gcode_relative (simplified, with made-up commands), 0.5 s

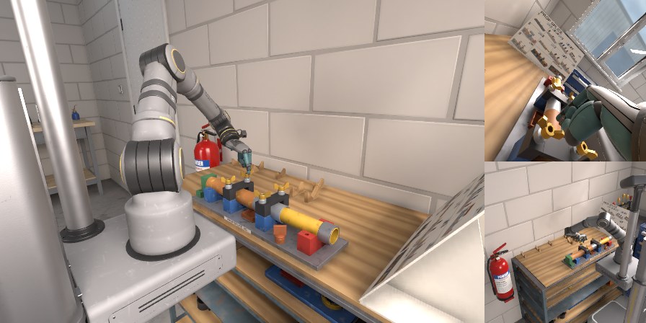R 398 103 147, 0 -28 -96, -25 -93 27, 0, tips 18 37 67, 15 38 104, 5 37 63. Base. Camera -129 -468 411, 63 72 -28, 74 -67 -4

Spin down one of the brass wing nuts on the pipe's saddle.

G91 G1 X-8.7 Y13.2 Z-1.2 A0.1 B-0.2 C-0.3 S0.0
M100 (index) 0.2 1.3 0.3
